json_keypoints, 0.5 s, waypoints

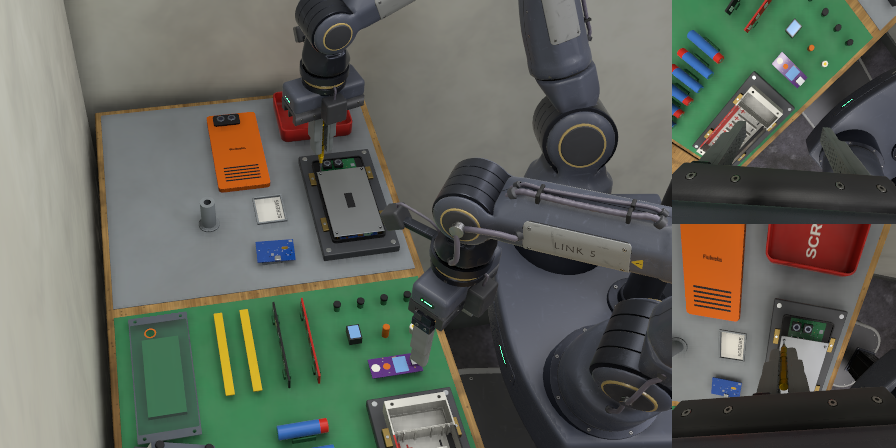R 440 -212 92, 0 0 -100, -91 -41 0, 7. L 310 180 156, 0 0 -100, -68 -73 0, 88. Base. Camera 512 827 1069, -7 -67 -74, -100 5 4
{"right": {"points": [440.8, -211.8, 211.8, 452.9, -206.0, 91.8, 428.1, -217.1, 91.9]}, "left": {"points": [310.3, 179.8, 275.9, 273.6, 140.5, 155.8, 347.3, 219.5, 156.0]}, "base": [0.0, 0.0, 0.000]}

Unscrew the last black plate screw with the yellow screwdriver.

{"right": {"points": [439.0, -211.4, 211.6, 448.0, -220.2, 91.6, 430.6, -203.0, 91.6]}, "left": {"points": [310.3, 179.8, 275.8, 273.6, 140.4, 155.8, 347.3, 219.4, 155.9]}}
